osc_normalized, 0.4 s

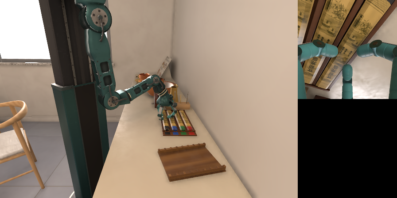R 222 320 18, 0 0 -100, -79 -62 0, 35, tips 0 -26 136, 22 13 136, -22 13 136. Base. Camera 671 -411 460, -57 74 -35, 79 62 1

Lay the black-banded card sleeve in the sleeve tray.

[-0.024, -0.018, 0.135, 0.000, 0.000, 0.000, 0.52, 0.000, 0.000, 0.000, 0.000, 0.000, 0.000, 0.000, 0.000, 0.000, 0.000, 0.000, 0.000]
